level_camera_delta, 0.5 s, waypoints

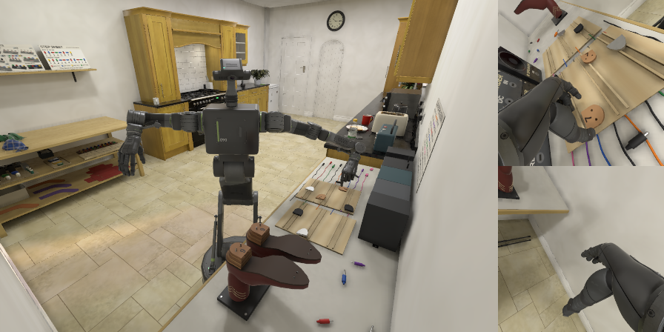R -501 452 919, 0 100 0, -3 0 -100, 96, tips 15 -12 123, 21 106 124, 4 106 125, -13 107 122, -28 104 102. L 590 717 1237, 0 100 0, 63 0 78, 44, tips 15 -6 124, 15 -87 125, 6 -43 74, -10 -40 66, -21 -39 59. Base. Camera 778, 0 44 90, 100 0 0

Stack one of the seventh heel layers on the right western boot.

R501500500500500500500 L499539501501502500493t500496500i500504500m500500499r500499500l500500501 B500500500
